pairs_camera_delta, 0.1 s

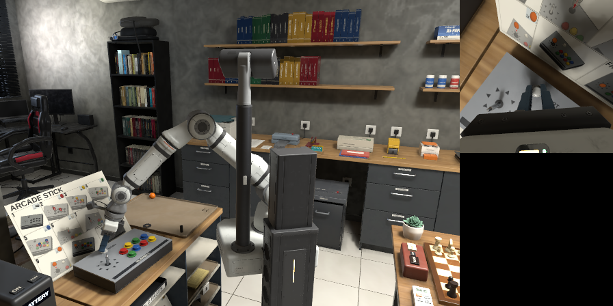R -469 346 1236, -36 92 16, -24 -26 94, 17. Base. Camera 1533, 0 -96 -27

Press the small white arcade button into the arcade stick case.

position x=-1 y=-3 z=-1 grip=+15 | base forward=+0 left=+0 turn_left=+0.0
